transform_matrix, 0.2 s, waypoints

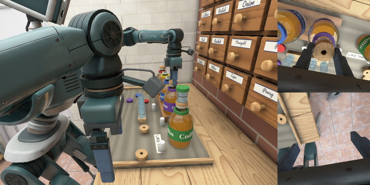R 310 -318 234, 0 0 -100, 0 -100 0, 110. L 531 145 211, 1 0 -100, 1 -100 0, 42. Base. Camera 371 -546 443, -2 93 -38, 100 0 -5
right matrix: 1.000 0.000 0.000 0.310 0.000 -1.000 0.000 -0.318 0.000 0.000 -1.000 0.234; gripper: 0.110
left matrix: 1.000 0.011 0.011 0.531 0.011 -1.000 0.002 0.145 0.011 -0.001 -1.000 0.211; gripper: 0.042
base: 0.000 0.000 0.000

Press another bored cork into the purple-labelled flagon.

right matrix: 1.000 0.000 -0.001 0.310 0.000 -1.000 0.000 -0.318 -0.001 0.000 -1.000 0.233
left matrix: 1.000 0.010 0.009 0.530 0.010 -1.000 0.000 0.145 0.009 0.000 -1.000 0.208; gripper: 0.032
